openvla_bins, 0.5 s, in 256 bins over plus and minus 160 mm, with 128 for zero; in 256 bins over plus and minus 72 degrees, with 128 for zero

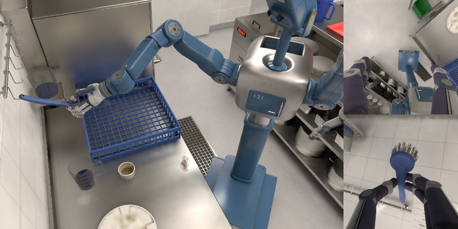R -398 -38 1100, -91 37 22, 22 84 -50, 10, tips 0 -14 145, 12 13 146, -12 13 146. L 474 82 776, 0 72 70, -92 -28 29, 126, tips 0 75 145, 12 -74 147, -12 -74 147. Camera 1218, 0 -72 -70

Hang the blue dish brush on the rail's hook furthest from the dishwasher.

104 162 141 115 111 149 0 128 128 128 128 128 128 128 128 128 128 128 128 128 128 128 255 128 128 128 128 128 128 128 128 128
